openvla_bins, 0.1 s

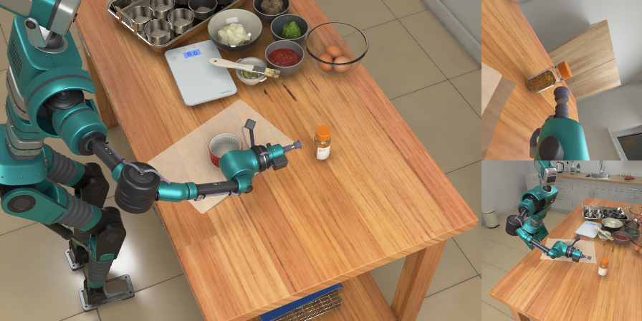R 152 -42 1904, 91 -32 27, 12 -41 -90, 40. Camera 1571, -2 -61 -79

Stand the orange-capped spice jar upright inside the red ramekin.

133 129 133 128 128 128 0
